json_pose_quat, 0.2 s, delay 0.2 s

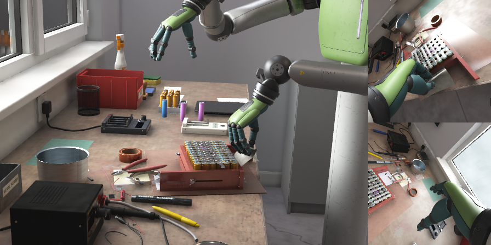R 653 -114 286, 0 0 -100, 100 0 0, 96, tips 15 -12 123, 21 106 124, 4 106 125, -13 107 122, -28 104 102. L 589 154 78, -17 7 -98, -91 37 19, 0, tips 15 -39 124, 20 -52 125, 4 -51 125, -13 -48 122, -28 -49 110. Camera 1429 1231 529, -50 -82 -27, -86 51 3
{"right": {"position": [0.653, -0.114, 0.286], "rotation": [0.000, 0.707, 0.707, 0.000], "gripper": 0.096, "thumb": [0.015, -0.012, 0.123], "index": [0.021, 0.106, 0.124], "middle": [0.004, 0.106, 0.125], "ring": [-0.013, 0.107, 0.122], "little": [-0.028, 0.104, 0.102]}, "left": {"position": [0.589, 0.154, 0.078], "rotation": [0.050, 0.554, -0.827, -0.079], "gripper": 0.000, "thumb": [0.015, -0.039, 0.124], "index": [0.020, -0.052, 0.125], "middle": [0.004, -0.051, 0.125], "ring": [-0.013, -0.048, 0.122], "little": [-0.028, -0.049, 0.110]}}

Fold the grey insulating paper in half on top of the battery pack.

{"right": {"position": [0.653, -0.113, 0.286]}, "left": {"position": [0.623, 0.139, 0.091], "rotation": [0.046, 0.554, -0.828, -0.078], "thumb": [0.016, -0.045, 0.122], "index": [0.020, -0.047, 0.123], "middle": [0.004, -0.050, 0.124], "ring": [-0.012, -0.048, 0.122]}}
